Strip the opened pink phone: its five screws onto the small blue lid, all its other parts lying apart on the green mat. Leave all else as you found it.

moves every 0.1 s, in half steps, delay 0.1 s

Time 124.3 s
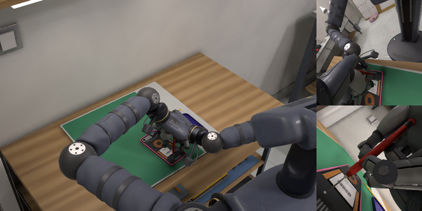C541 R507736496450564558435428523000t535565602i520542563m505540564r490538559l478537555e625707478 L519731464494600503401494516000t516466607i519446608m506455563r490457556l478458551e455677405

L501502498
hold
hold
L500500500
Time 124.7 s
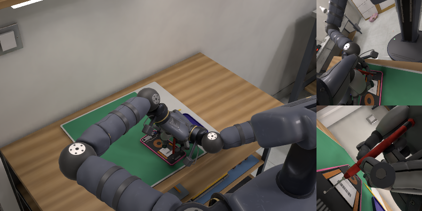C541 R507736496450564558435428523000t535565602i520542563m505540564r490538559l478537555e625707478 L519732464494600503401494516000t516466607i519446608m506455563r490457556l478458551e455677405

hold
hold
L500498500
L500496500
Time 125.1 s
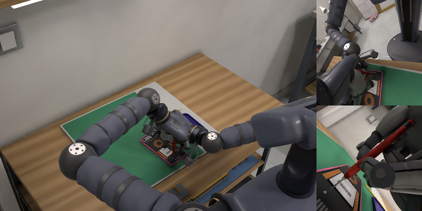C541 R507736496450564558435428523000t535565602i520542563m505540564r490538559l478537555e625707478 L519732464494600503401494516000t516466607i519446608m506455563r490457556l478458551e455677405

L500494500
L500492500
L500494500500504500500
L500496500500508500500
